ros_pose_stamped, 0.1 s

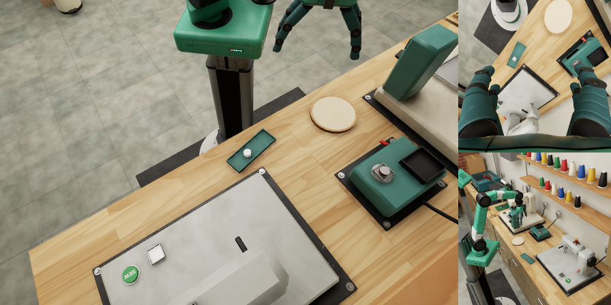R 360 322 387, 0 0 -100, 0 100 0, 126, tips 18 -74 147, 18 74 147, -18 74 147, -18 -74 147. Camera 823 284 747, -46 -18 -87, -23 97 -8
pose: {position: {x: 0.3604, y: 0.3219, z: 0.3865}, orientation: {x: 0.000, y: -1.000, z: 0.000, w: 0.000}}
gripper: {position: 0.1261}
thumb: {thumb_x: 0.0184, thumb_y: -0.0738, thumb_z: 0.1467}
index: {index_x: 0.0184, index_y: 0.0736, index_z: 0.1467}
middle: {middle_x: -0.0184, middle_y: 0.0736, middle_z: 0.1467}
ring: {ring_x: -0.0184, ring_y: -0.0736, ring_z: 0.1467}

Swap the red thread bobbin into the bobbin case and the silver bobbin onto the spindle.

pose: {position: {x: 0.3640, y: 0.3305, z: 0.3789}, orientation: {x: -0.002, y: -1.000, z: 0.000, w: -0.003}}
gripper: {position: 0.1099}
thumb: {thumb_x: 0.0184, thumb_y: -0.0618, thumb_z: 0.1467}
index: {index_x: 0.0184, index_y: 0.0616, index_z: 0.1467}
middle: {middle_x: -0.0184, middle_y: 0.0616, middle_z: 0.1467}
ring: {ring_x: -0.0184, ring_y: -0.0616, ring_z: 0.1467}
